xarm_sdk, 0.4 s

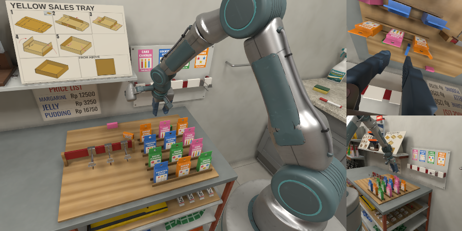R 647 90 990, 34 -7 -94, 16 99 -1, 34. Base. Camera -40 434 1507, 69 -44 -57, -49 -87 7
arm.set_servo_cartesian([647.4, 90.1, 990.3, -179.3, 20.4, 170.8])
arm.set_gripper_position(321)
base.move(0.0, 0.0, 0.0)

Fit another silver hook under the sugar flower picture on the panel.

arm.set_servo_cartesian([626.5, 189.7, 969.1, -179.7, 20.1, 171.2])
